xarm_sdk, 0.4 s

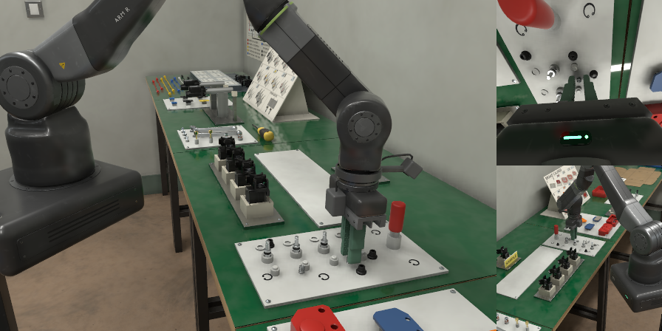R 212 -554 21, 0 0 -100, -71 -70 0, 16. Base. Camera -393 -738 406, 79 50 -35, 54 -84 0
arm.set_servo_cartesian([211.9, -554.1, 21.5, 179.9, -0.1, -45.2])
arm.set_gripper_position(122)
base.move(0.0, 0.0, 0.0)

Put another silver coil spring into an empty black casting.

arm.set_servo_cartesian([211.6, -553.9, 21.7, 179.9, -0.1, -45.2])
arm.set_gripper_position(60)
base.move(-0.2, -0.1, 0.0)
